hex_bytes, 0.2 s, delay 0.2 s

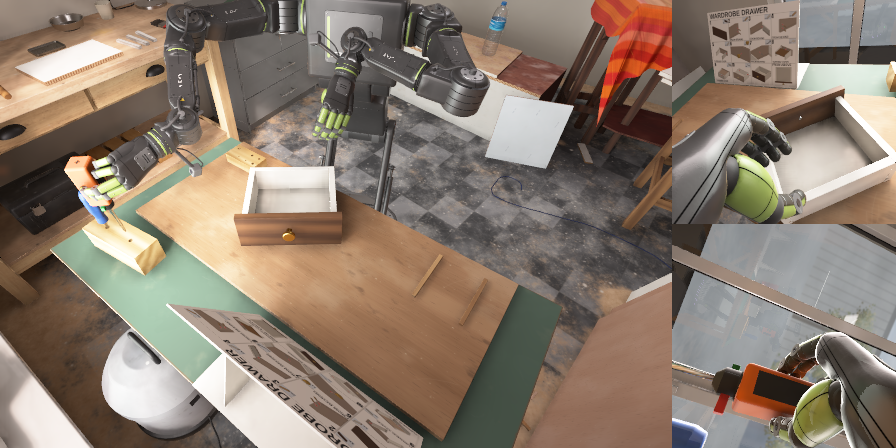R -494 519 571, -95 25 -19, 16 -11 -98, 35, tips 7 20 124, 23 69 125, 5 71 125, -10 43 56, -22 42 51. L -39 546 831, -42 90 -6, -2 6 100, 40, tips 15 -19 124, 21 -74 125, 3 -75 125, -12 -75 122, -28 -77 109. Base. Camera 1594, 1 74 67, 100 -1 0

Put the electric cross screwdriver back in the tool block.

86880581B7FB7FC810CAD800800800800800800800800800800800800800800800800800800800800800940800800800800800800800800800800800800800800800800800800
